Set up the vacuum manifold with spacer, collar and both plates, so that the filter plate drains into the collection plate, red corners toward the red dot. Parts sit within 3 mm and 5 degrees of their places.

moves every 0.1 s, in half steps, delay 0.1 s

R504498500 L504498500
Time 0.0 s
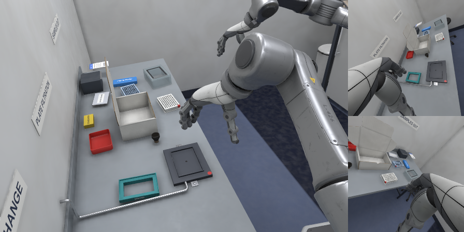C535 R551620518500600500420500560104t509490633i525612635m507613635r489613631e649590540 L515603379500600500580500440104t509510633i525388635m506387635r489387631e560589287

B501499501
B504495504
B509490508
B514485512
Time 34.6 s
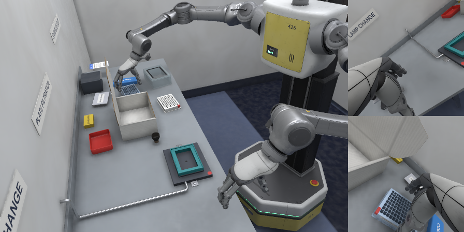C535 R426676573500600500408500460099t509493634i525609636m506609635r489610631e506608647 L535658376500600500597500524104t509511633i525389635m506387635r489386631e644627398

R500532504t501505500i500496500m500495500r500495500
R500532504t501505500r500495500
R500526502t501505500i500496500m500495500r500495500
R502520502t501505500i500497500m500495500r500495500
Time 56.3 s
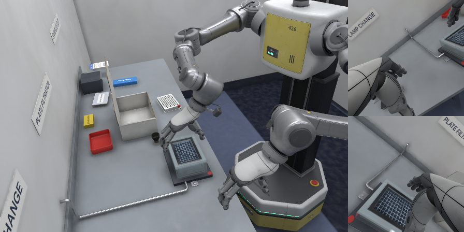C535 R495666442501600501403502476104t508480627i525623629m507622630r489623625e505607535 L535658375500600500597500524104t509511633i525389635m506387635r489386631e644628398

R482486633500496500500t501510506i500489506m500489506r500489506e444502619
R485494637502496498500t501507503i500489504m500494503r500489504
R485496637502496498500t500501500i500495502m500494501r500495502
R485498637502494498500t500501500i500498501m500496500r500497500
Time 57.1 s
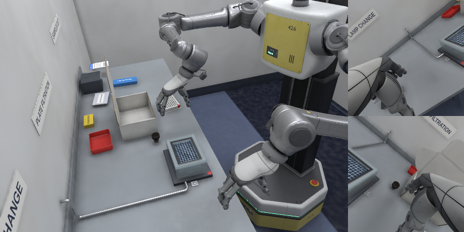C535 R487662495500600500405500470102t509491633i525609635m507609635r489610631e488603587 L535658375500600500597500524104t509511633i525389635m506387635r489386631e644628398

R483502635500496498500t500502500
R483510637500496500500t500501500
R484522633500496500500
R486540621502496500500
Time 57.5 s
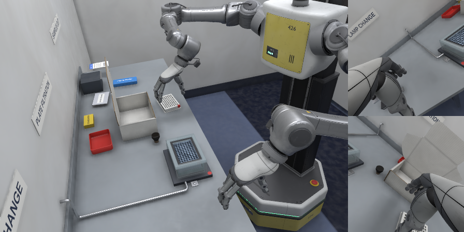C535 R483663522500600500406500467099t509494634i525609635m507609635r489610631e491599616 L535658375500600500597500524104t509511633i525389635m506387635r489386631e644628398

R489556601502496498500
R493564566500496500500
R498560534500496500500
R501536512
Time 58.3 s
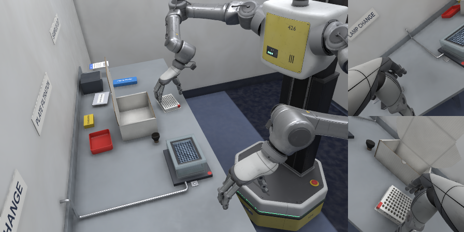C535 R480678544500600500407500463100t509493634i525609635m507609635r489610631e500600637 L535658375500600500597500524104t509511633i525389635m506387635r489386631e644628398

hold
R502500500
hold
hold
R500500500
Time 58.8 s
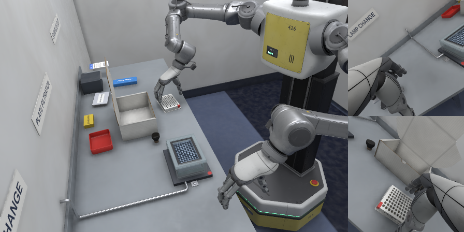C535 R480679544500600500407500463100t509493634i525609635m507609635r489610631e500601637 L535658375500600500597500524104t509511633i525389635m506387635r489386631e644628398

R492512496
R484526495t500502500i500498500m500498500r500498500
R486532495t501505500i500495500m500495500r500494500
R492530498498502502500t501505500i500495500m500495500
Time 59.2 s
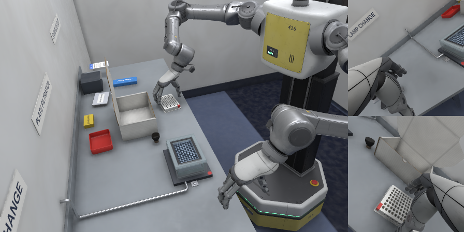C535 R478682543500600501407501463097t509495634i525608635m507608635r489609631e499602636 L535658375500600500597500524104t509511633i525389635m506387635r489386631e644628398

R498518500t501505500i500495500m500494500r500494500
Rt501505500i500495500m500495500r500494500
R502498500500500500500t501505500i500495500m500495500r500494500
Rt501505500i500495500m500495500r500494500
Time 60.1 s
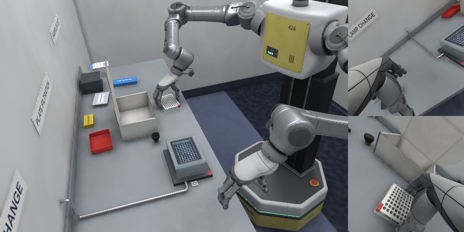C535 R478686542500600500407500464078t511502633i525596635m506596635r489597631e498605635 L535658375500600500597500524104t509511633i525389635m506387635r489386631e644628398

Rt501523500i499490501m500495500r500497500
R502494502t501521500m500494500r500496500
R502470502t501521499i499487500m500492499
R502442496t501520499
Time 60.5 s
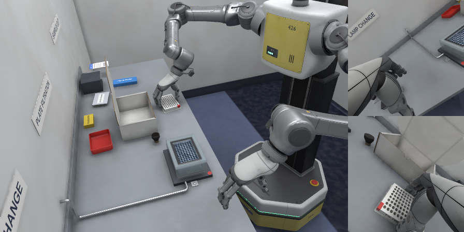C535 R478685542500600500407500464075t511506634i525597636m506597635r489597631e499604635 L535658375500600500597500524104t509511633i525389635m506387635r489386631e644628398

R505412480t501521499
R510398459500502500500t501522499m500493500
R514404427500504500500t501522499i499489500
R517424397500504500500t501522499
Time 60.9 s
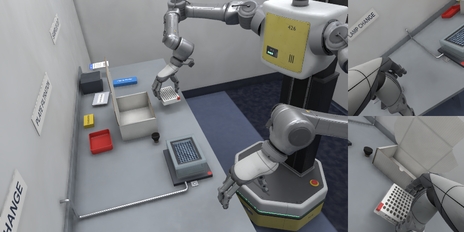C535 R479667537500600500406500465075t511505634i525596636m507596635r489597631e496597630 L535658376500600500597500524104t509511633i525389635m506387635r489386631e644628398

R520448375500504500500t501522499
R524470369500506500500t501522499
R526486367t501522499
R525494365500504500500t501522499
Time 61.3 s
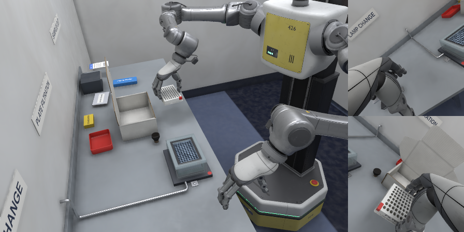C535 R482659515500600500405500468075t511505634i525596636m507596635r489597631e490599609 L535658375500600500597500524104t509511633i525389635m506387635r489386631e644628398

R523498365500504502500t501522499
R523498365500504502500t501522499
R524498367498504502500t501522499
R524498367498504500500t501522499
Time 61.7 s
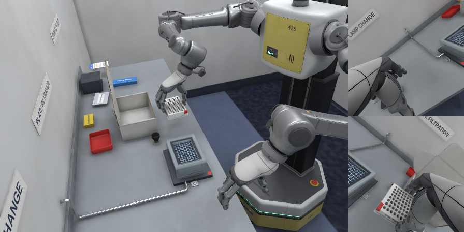C535 R488658484500600501404501471075t511505634i525596636m507596635r489597631e489601572 L535658375500600500597500524104t509511633i525389635m506387635r489386631e644628398

R524500367498504500500t501522499
R524500367498504502500t501522499
R522506373496504502500t501522499
R520510379496504502500t501522499e562518385
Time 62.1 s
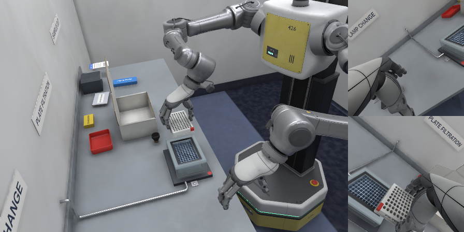C535 R492658459501600501404501474075t511505634i525596636m507596635r489597631e496602551 L535658375500600500597500524104t509511633i525389635m506387635r489386631e644628398

R515518403496504502500t501522499
R511524433t501522499
R502520468498502502500t500522499
Rt500522499
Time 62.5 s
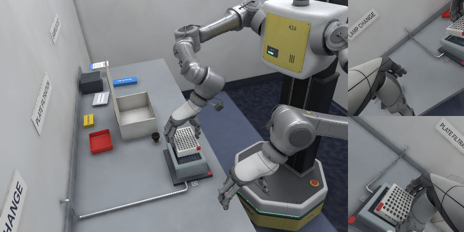C535 R497663437500600501403501476075t511505634i525596636m507596635r489597631e509605530 L535658375500600500597500524104t509511633i525389635m506387635r489386631e644627398

Rt500522499
Rt500522499
R500498504498500500500t500522499
R500498502t500522499
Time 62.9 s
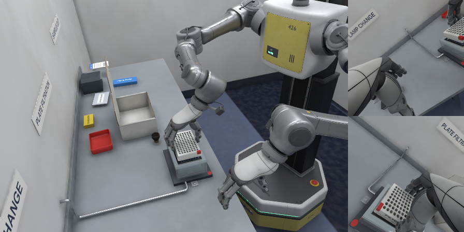C535 R496663437500600500403500477075t511505634i525596636m507596635r489597631e509605530 L535658375500600500597500524104t509511633i525389635m506387635r489386631e644627398

R500502502t500522499
R498508502500498500500t500522499
R498514502t500522499
R500516502t500522499
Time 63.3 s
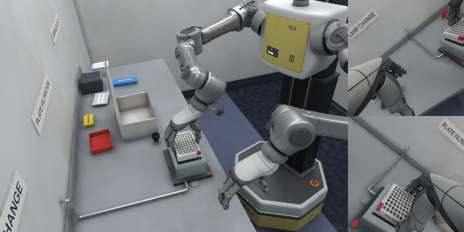C535 R496665437500600500403500476075t511505634i525596636m507596635r489597631e509606530 L535658375500600500597500524104t509511633i525389635m506387635r489386631e644627398

R502516502t500522499
R502512504t500522499
R500508504t500522499
Rt500521499
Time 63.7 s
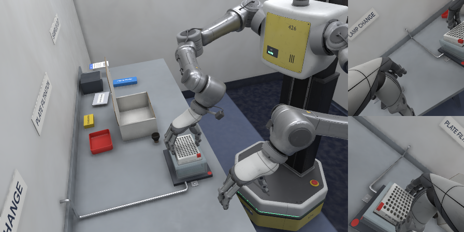C535 R496668436500600500403500476075t511505634i524596636m507596635r489597631e509607530 L535658375500600500597500524104t509511633i525389635m506387635r489386631e644627398

Rt500522499
Rt500522499i500489500
Rt500522499
Rt500511500i500494500m500497500r500498500
Rt500501500i499500500m500499500r499500500
Rt500499500i500501500m500501500r500501500
Ri500501500
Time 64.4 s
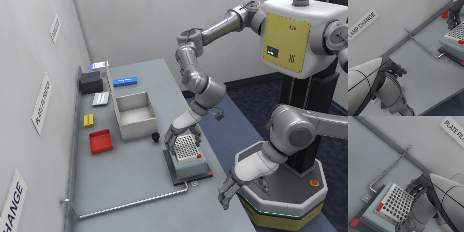C535 R496668436499600500403499476078t511502634i525597635m506596635r489597631e509608530 L535658375500600500597500524104t509511633i525389635m506387635r489386631e644627398

Rt500501500i500501500m500502500r500502500
Rt500500501i500502500m500502500r500502500
Rt500498500i500503500m500505500r500504500
Ri500503500m500505501
Rm500505501r500502500
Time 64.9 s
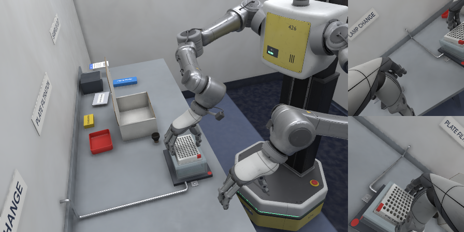C535 R496668436500600500403500476081t511501634i525599636m506599635r489600631e509608530 L535658375500600500597500524104t509511633i525389635m506387635r489386631e644627398

Rm500504501
R500488504t500497500i500503500m500507500r500504500
R500464504t499495500i500506500m500511500r500507500
R501436514m500507500r500506500
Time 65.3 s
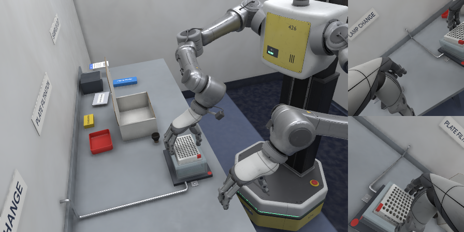C535 R496665437500600500403500476091t510498634i525603636m506606635r489605631e509606530 L535658375500600500597500524104t509511633i525389635m506387635r489386631e644627398

R504416534m500501500
R503414562i500501500
R502428592e453474570
R503450610m500499500e452484588
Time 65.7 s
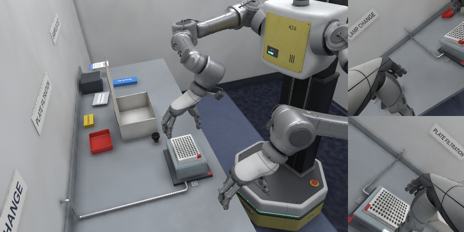C535 R496650447499600500403499476096t510495634i525607635m506608635r489608631e501597540 L535658375500600500597500524104t509511633i525389635m506387635r489386631e644627398

R504470616e454492592
R503486606502500498500
R502490588
R505500562
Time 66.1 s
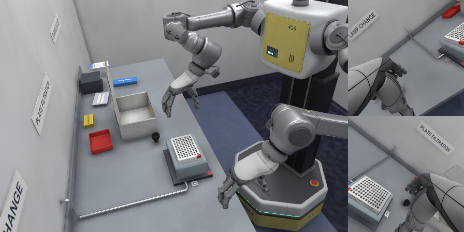C535 R496646466499600499403499476096t510495634i525607635m506607635r489608631e494596554 L535658375500600500597500524104t509511633i525389635m506387635r489386631e644627398

R503500528
R500500508
R500500502
hold
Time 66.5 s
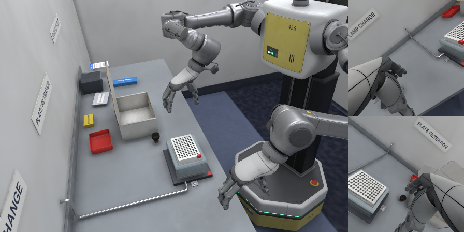C535 R497646471500600500403500476096t510495634i525607635m506607635r489608631e492596561 L535658375500600500597500524104t509511633i525389635m506387635r489386631e644627398

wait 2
R500498504
hold
R502498504
hold
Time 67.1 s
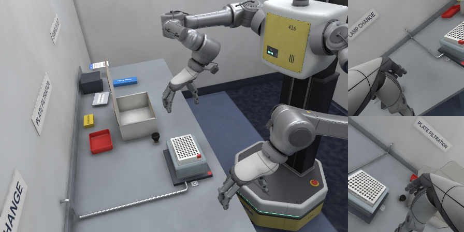C535 R496646472500600500403500476096t510495634i525607635m506607635r489608631e492596561 L535658375500600500597500524104t509511633i525389635m506387635r489386631e644627398

hold
hold
hold
hold
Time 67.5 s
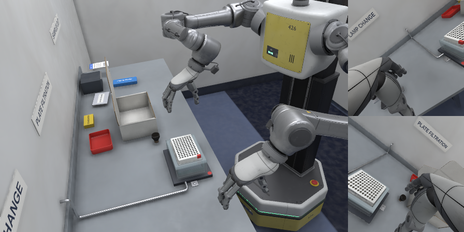C535 R497646472500600500403500476096t510495634i525607635m506607635r489608631e492596561 L535658375500600500597500524104t509511633i525389635m506387635r489386631e644627398

hold
hold
hold
hold
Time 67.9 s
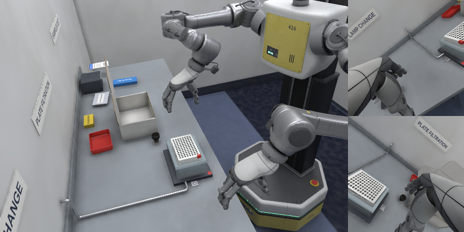C535 R497646472500600500403500476096t510495634i525607635m506607635r489608631e492596561 L535658375500600500597500524104t509511633i525389635m506387635r489386631e644627398

done
